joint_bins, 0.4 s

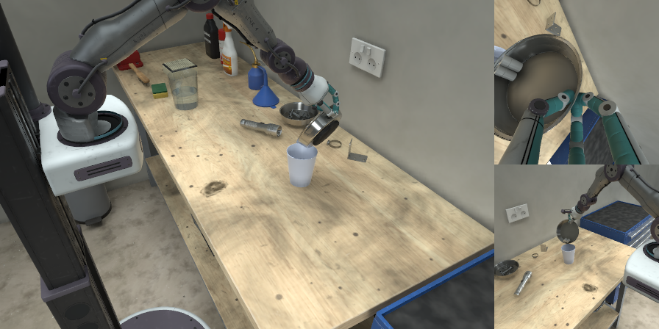R joints 9 52 91 -6 48, 628 -92 261, 68 -11 -72, 36 -81 46, 0, tips 0 -10 123, 2 1 121, -5 3 121. Torso joints 875. Camera 63 -764 711, 34 74 -58, 90 -44 -3

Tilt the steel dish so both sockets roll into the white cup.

134 132 119 132 99 71 128 128 128 128 128 128 128 128 128 128
